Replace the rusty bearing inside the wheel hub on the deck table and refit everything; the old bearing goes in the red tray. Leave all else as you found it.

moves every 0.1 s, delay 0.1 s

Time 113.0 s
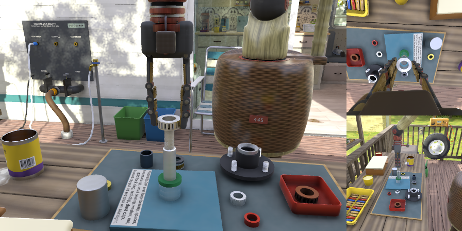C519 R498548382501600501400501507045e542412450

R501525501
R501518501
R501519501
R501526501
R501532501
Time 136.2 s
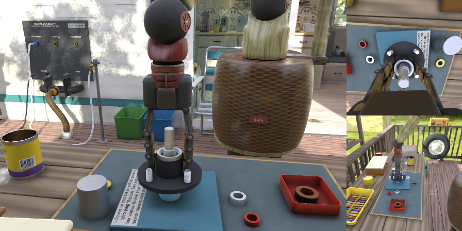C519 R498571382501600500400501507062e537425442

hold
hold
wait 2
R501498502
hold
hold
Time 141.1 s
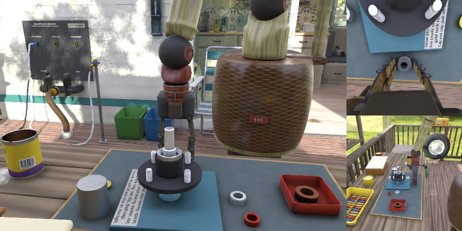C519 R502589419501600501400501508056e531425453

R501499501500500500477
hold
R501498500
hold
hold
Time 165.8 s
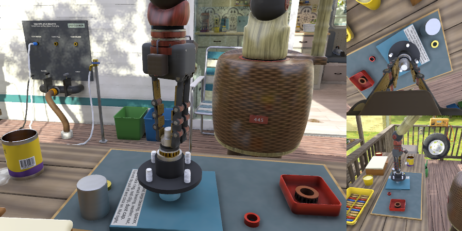C519 R498556382500600501421500561031e541417448

R499499500499559500500
R499499501499558500500
R499499501499558500500
R499499501500558500500
R499499501500558500500
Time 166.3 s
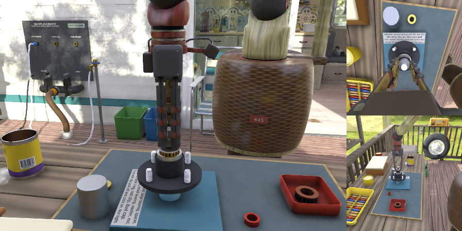C519 R498556382501600501513499599031e541417448

R499499501499558500500
R499499501500558500500
R499499501500558500500
R500499501500558501500
R500499502500558501500
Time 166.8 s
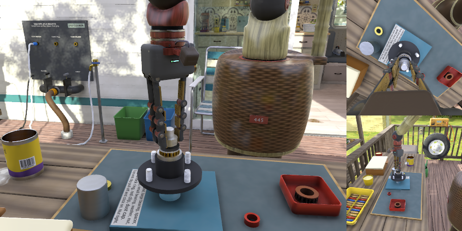C519 R498556382501600501592499539031e541417448

R500499502500558500500
R500499502500554500500
R500499502500535501500
hold
R500498502500502500500
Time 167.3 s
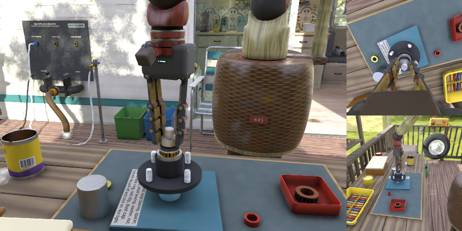C519 R498556382501600501591499458031e541417448

hold
hold
R500498502500499500510
R500498502500499500507
hold
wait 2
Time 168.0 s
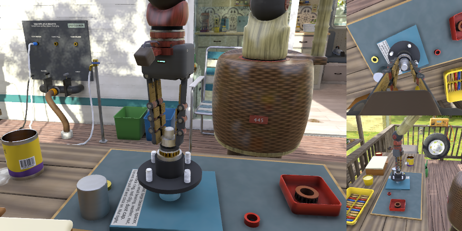C519 R498556382501600500591499458034e541417448

hold
R501498500500500501504
Re496500492
R502498501500499500500
R501499501500492500500
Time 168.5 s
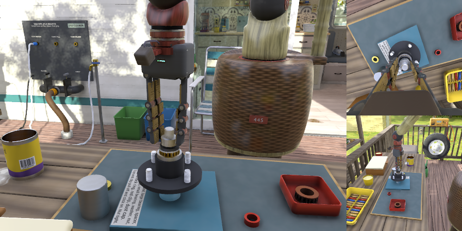C519 R498556382500600501591500458038e541416448

R500498500500482500500
R500498500500465500500
R501498501500451500500
R501498501500444500500
R501498501500443500500
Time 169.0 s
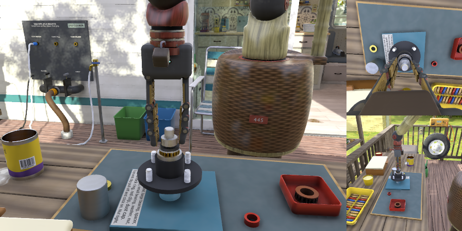C519 R498556382501600501600499503042e541416447

R501498501500443500500
R501498501500442500500
R501498501500442500500
R501499501500443500500
R501499501500443500500
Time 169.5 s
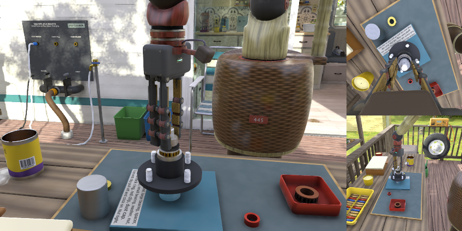C519 R498556382500600501548499588042e541416448

R501498501500443500500
R501498501500442500500
R501498501500442500500
R500498501500443500500
R500498501500443500500
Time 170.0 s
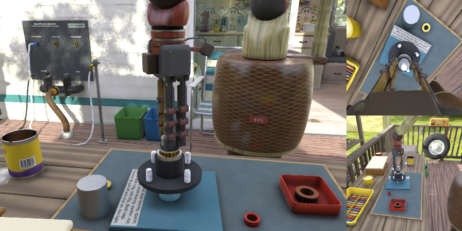C519 R498556382500600501448500586042e541416448

R501499501500442500500
R501499501500442500500
R501498501500443500500
R501498501500443500500
R501498501500442500500
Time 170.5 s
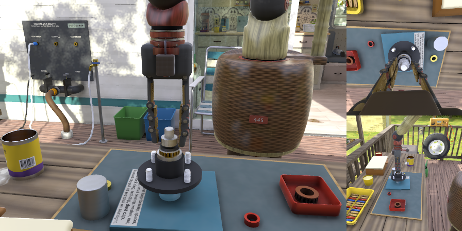C519 R498556382501600501400501499042e541416448

R501499501500442500500
R501499501500443501500
R501498501500443501500
R501498500500443500500
R501498500500442500500
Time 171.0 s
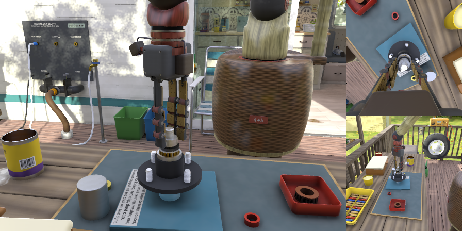C519 R498556382500600501442501419042e541416448

R501499501500442500500
R501498501500443500500
R501498501500443500500
R501498501500446500500
R501498501500465500500
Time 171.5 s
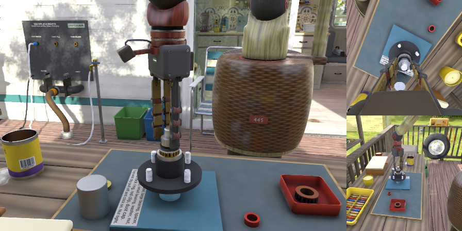C519 R498556382500600501541501409042e541416448

hold
hold
R500498501499500500479
hold
Re496502493
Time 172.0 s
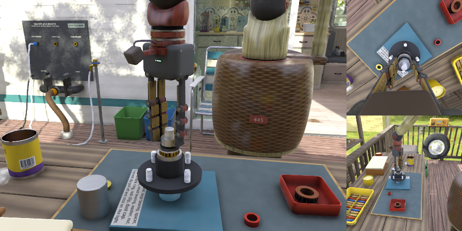C519 R498556382500600501574500433042e541416448

R501499501
hold
hold
hold
hold
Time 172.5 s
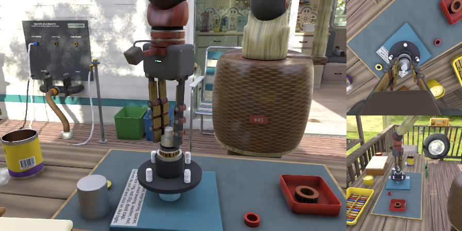C519 R498556382501600500574500433033e541416448

R500498501500502500500
R500499501500508500500
R500499501500518500500
R500500501500535500500
R500500501500549500500
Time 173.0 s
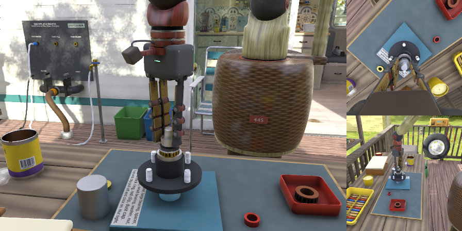C519 R498556382501600500565500424032e540416447

R500500501500556500500
R500500501500558500500
R500500501500558500500
R500499501500558500500
R500499501500558500500
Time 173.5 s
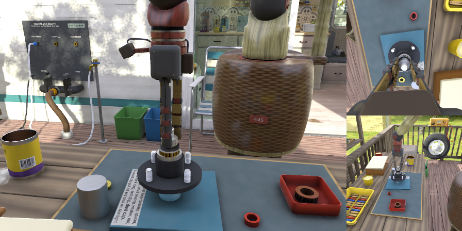C519 R498556382500600500475500403032e541416447

R500499501500558500500
R500499501500557500500
R500499501500558500500
R500499501499558500500
R500499501499558500500
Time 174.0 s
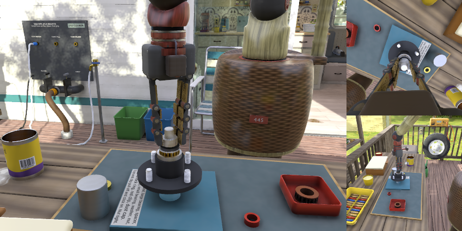C519 R498556382500600501404500473032e541416447

R500499500500558500500
R500499500500558500500
R500499500499558500500
R500499501499558500500
R500499501499558500500
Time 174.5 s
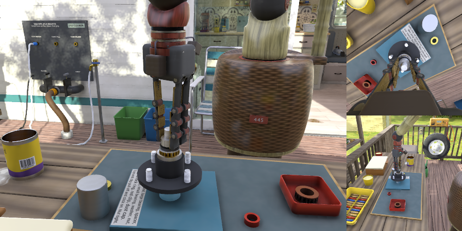C519 R498556382501600501428500570032e541416447

R500499501499558500500
R499499501499558500500
R499499501500557500500
R499499501500557500500
R500499501500558501500
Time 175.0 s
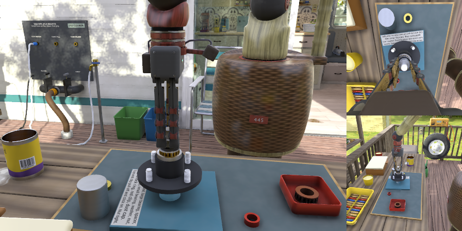C519 R498557382501600501514499599032e540417447

R500498501500558501500
R500498501500557500500
R500498501500557500500
R500498502500558501500
R500498502500558501500
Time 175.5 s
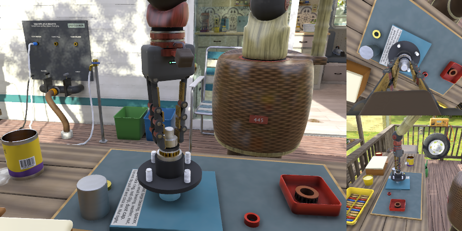C519 R498557382501600501592499538032e540417447

R500498502500554500500
R500498502500534500500
R500498501500513501500
hold
hold
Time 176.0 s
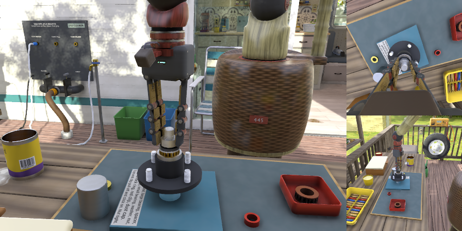C519 R498557382501600500591499458032e541416448

R500498501500500500510
R500498501500500500507
hold
hold
hold
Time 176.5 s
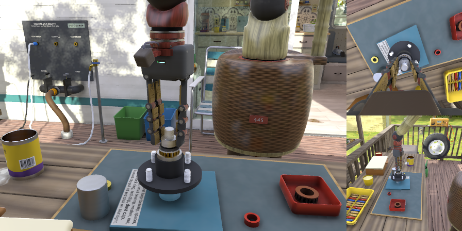C519 R498557382501600500590499457039e540417447

hold
R501498501500500500503
hold
R501498501500498501500
R501499501500492501500
R502499501500482500500
R501498501500466500500
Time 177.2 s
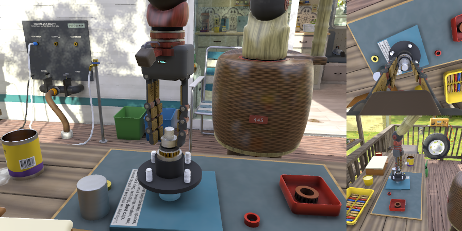C519 R498557382500600501592500462042e541416447

R501498501500451500500
R501498501500444500500
R501499501500443500500
R501498501500442500500
R501498501500442500500
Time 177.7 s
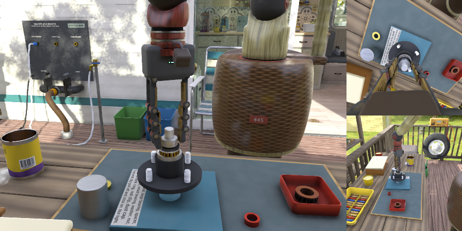C519 R498557382500600501590499543042e541417447

R501498501500443500500
R500498501500443500500
R500498501500442500500
R501498501500442500500
R501499501500443500500
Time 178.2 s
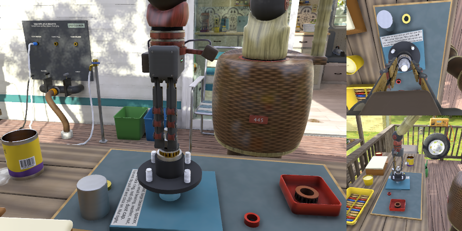C519 R498556382501600501508499600042e541416448

R501498501500443500500
R501498501500443500500
R501498501500442500500
R501499501500442500500
R500499501500442500500
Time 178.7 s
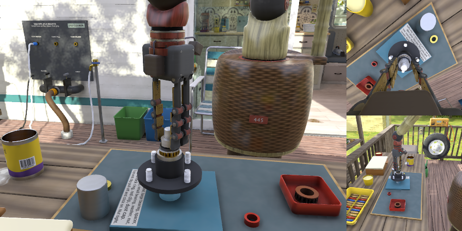C519 R498556382501600501418500557042e541417448

R500498500500443500500
R501498500500443500500
R501498501499442501500
R501498501499442500500
R501498501500443500500
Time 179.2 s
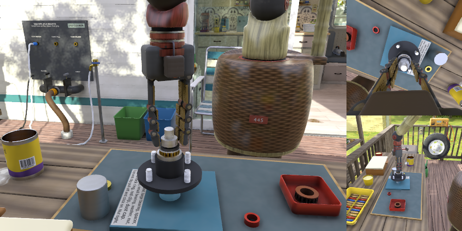C519 R498557382501600501409501458042e541417448

R501498501500443500500
R501499501500443501500
R500498501500443501500
R501498501500442500500
R501498500500442500500
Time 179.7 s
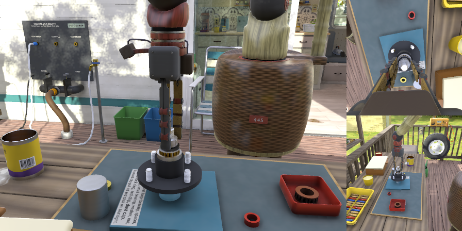C519 R498557382500600501490501401042e541417448

R501498501500442500500
R501498501500446500500
R501498501500466500500
R501499501500487500500
hold
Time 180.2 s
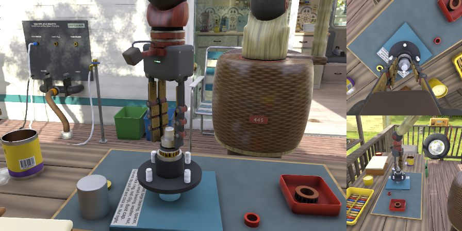C519 R498556382500600501571500430042e541417448

R501498501499500500480
Re496500494
R500498501500501500500
hold
hold
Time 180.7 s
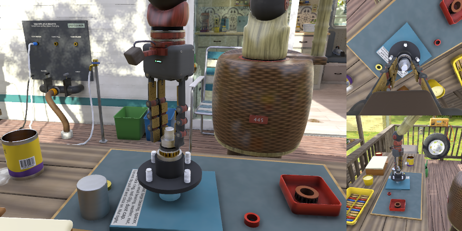C519 R498557382501600500574500433040e540416447

hold
hold
hold
R500498501500501500500
R500499501500508500500
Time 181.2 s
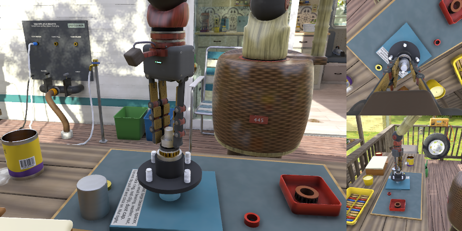C519 R498557382501600501574500433032e540416447

R500499501500518500500
R500500501500534500500
R500500502500549500500
R500500502500556500500
R500499502500558500500
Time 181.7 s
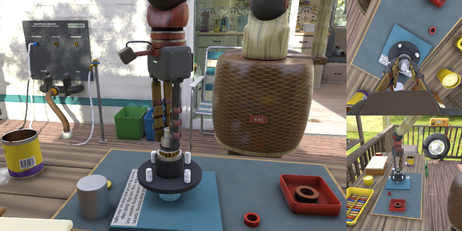C519 R498557382501600500536500407031e540416447

R500499502500558500500
R500499502500558500500
R500499502500558500500
R500499502500558500500
R500499501500558500500
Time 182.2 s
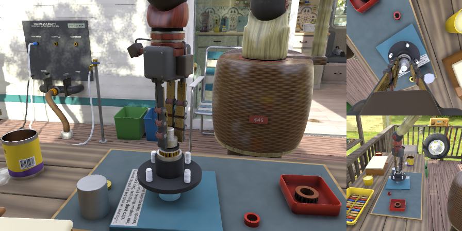C519 R498557382501600500438501421031e540416447

R501499501500558500500
R501499501500558500500
R501499501500558500500
R501499501500558500500
R501499501500557500500
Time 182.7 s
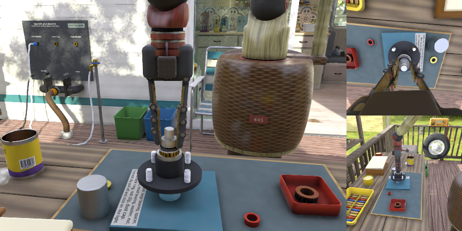C519 R498557382500600501401500515031e541417447

R500499501500557500500
R500499501500558500500
R500499500500558500500
R500499500499558500500
R500499500499557500500
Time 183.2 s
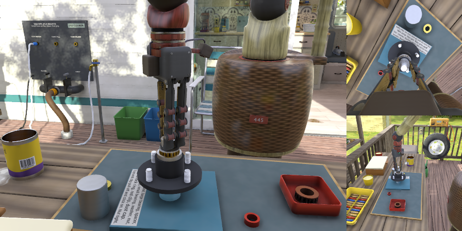C519 R498557382501600501463499593031e540417447

R500499500500557500500
R500499500499558500500
R500498500499558500500
R500498500500558500500
R500498501500557500500
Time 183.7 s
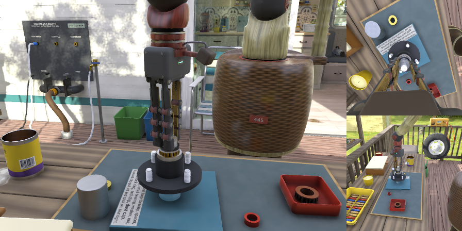C519 R498557382501600501561499579031e540417447

R499498501500557500500
R499498501500558500500
R499498501500558501500
R499498501500554500500
R499498501500534500500
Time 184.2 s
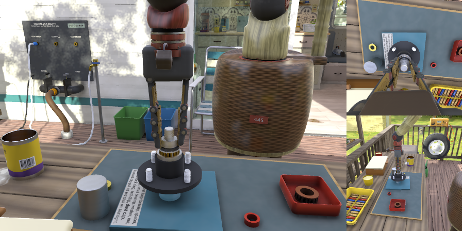C519 R498557382501600501599499487031e540417447

R500498501500514501500
hold
hold
R499498501500500500510
R499498501500500500507
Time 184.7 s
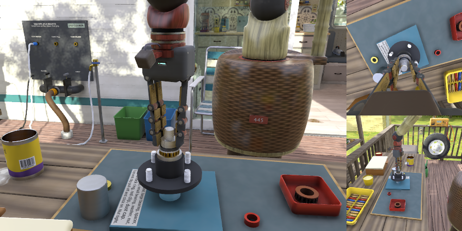C519 R498557382501600501591499458031e540417447

hold
hold
hold
hold
R502498501500500500503
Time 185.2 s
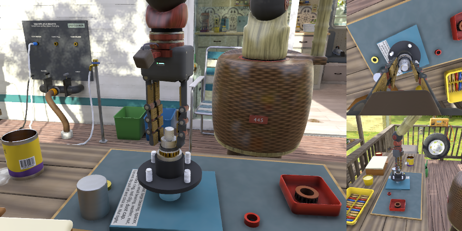C519 R497557382501600501590499457039e540417447

hold
R501498501500498500500
R501498501500491501500
R501498501500482501500
R501498501500468500500
